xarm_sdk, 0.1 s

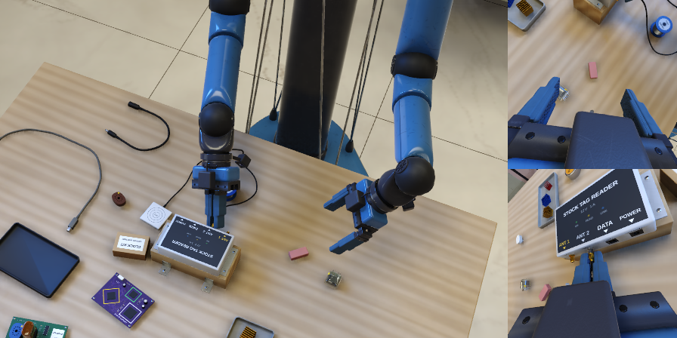R 564 -137 59, 75 17 -63, -17 -88 -44, 8. L 557 116 125, 15 -56 -82, -97 -25 -1, 94. Base. Camera 1398 35 1495, -57 -7 -82, -19 98 5
right.set_servo_cartesian([564.2, -137.1, 58.5, -145.5, -39.6, -34.6])
right.set_gripper_position(69)
left.set_servo_cartesian([557.2, 116.2, 125.2, -179.6, -35.2, -75.6])
left.set_gripper_position(850)
base.move(0.0, 0.0, 0.0)

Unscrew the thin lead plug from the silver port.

right.set_servo_cartesian([564.0, -137.1, 56.9, -165.2, -44.1, -20.9])
right.set_gripper_position(50)
left.set_servo_cartesian([557.0, 116.2, 125.5, -179.6, -35.1, -75.6])
base.move(-0.2, -0.1, 0.0)
